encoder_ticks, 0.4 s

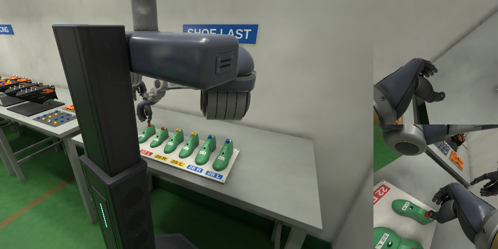R joints -38 84 -101 54 103 -42 -18, 257 358 93, 0 0 -100, -25 97 0, 25, tips 16 27 125, 21 67 125, 4 66 125, -13 67 122, -28 69 109. L joints 91 43 -39 98 49 -95 -20, 362 542 156, 0 0 -100, -98 -21 0, 60, tips 15 -9 125, 21 -84 125, 4 -84 125, -12 -85 122, -28 -87 109. Torso joints 590. Base. Camera -311 -438 545, 67 59 -45, 66 -75 0
1619,3007,900,2661,3219,1571,1841,25,16,27,125,21,67,125,4,66,125,-13,67,122,-28,69,109,3081,2540,1607,3168,2600,967,1823,60,15,-9,125,21,-84,125,4,-84,125,-12,-85,122,-28,-87,109,590,0,0,2048

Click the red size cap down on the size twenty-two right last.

1608,2976,902,2634,3213,1582,1819,25,15,27,125,21,66,125,4,66,125,-13,67,122,-28,69,109,3078,2543,1607,3157,2601,971,1820,60,15,-9,125,21,-85,125,4,-84,125,-12,-85,122,-27,-87,109,590,0,0,2048
